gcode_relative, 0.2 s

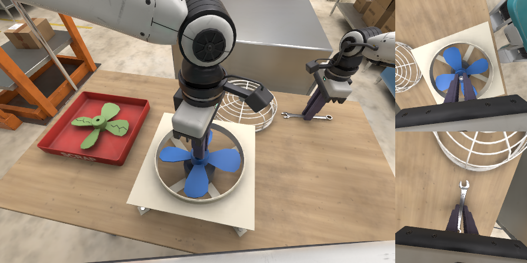R 550 -423 13, 0 0 -100, 98 -17 0, 12. L 359 -27 136, 0 0 -100, -90 43 0, 12. Base. Head -4 53. Camera 144 -5 492, 60 -4 -80, -7 -100 0

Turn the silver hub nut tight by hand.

T1 G91 G1 X0.0 Y0.0 Z0.0 A0.0 B0.0 C0.0 S0.0
T2 G91 G1 X0.0 Y0.6 Z-0.3 A-0.1 B-0.1 C-12.4 S7.1
